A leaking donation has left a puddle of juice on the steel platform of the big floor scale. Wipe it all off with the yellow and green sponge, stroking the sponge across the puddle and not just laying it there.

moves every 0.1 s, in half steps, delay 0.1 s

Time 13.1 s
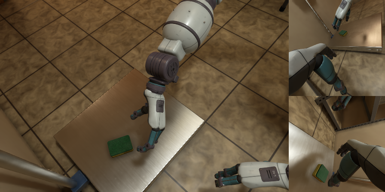C560 R483674316439577480531500405105t521495653i530621655m506621654e569599439 L565675277499600500600501502119t521513652i530370654m506370654e703622252

hold
R500500500 L500500500
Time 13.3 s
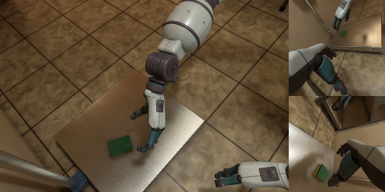C560 R483674317439577480531500405105t521495653i530621655m506621654e569599439 L565676277499600500600501502119t521513652i530370654m506370654e703622252

hold
hold
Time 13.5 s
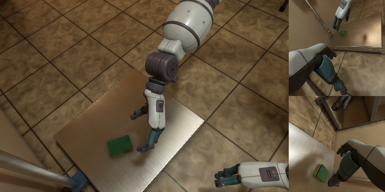C560 R483674316439577480531500405105t521495653i530621655m506621654e569599439 L565676277499600500600501502119t521513652i530370654m506370654e703622253

hold
hold
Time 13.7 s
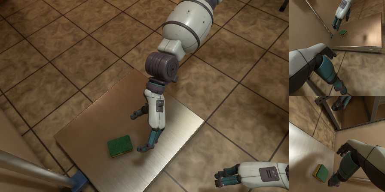C560 R483674316439577480531500405105t521495653i530621655m506621654e569599439 L565676277499600500600501502119t521513652i530370654m506370654e703622253

hold
hold
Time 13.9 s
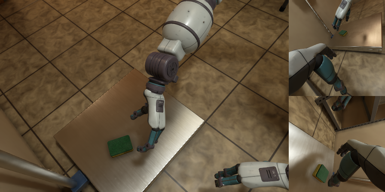C560 R483674316439577480531500405105t521495653i530621655m506621654e569599439 L565676277499600500600501502119t521513652i530370654m506370654e703622253

hold
hold
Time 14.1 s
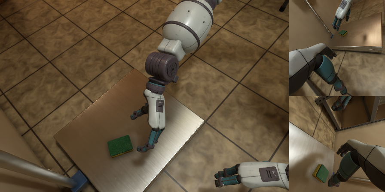C560 R483674316439577480531500405105t521495653i530621655m506621654e569599439 L565676277499600500600501502119t521513652i530370654m506370654e703622253

hold
hold
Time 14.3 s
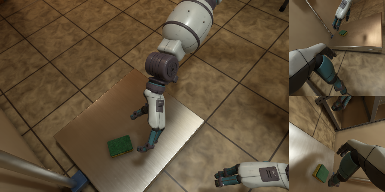C560 R483674317439577480531500405105t521495653i530621655m506621654e569599439 L565676277499600500600501502119t521513652i530370654m506370654e703622253

done
